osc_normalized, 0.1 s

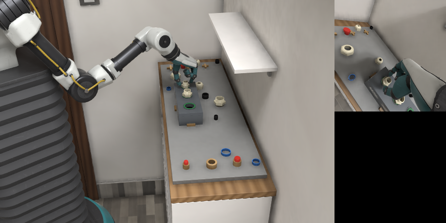R 561 -275 93, 0 -1 -100, 98 -18 0, 21, tips 15 22 124, 15 72 125, 7 44 72, -10 40 64, -22 39 58. Base. Camera -231 -1314 796, 47 70 -54, 82 -58 -3

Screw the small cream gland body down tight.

[0.000, 0.000, 0.000, -0.004, -0.003, 0.332, 0.57, 0.000, 0.000, 0.000, 0.000, 0.000, 0.000, 0.000, -0.001, 0.011, 0.000, -0.001, 0.010, -0.003, 0.000, 0.007, 0.000, 0.000, 0.000]
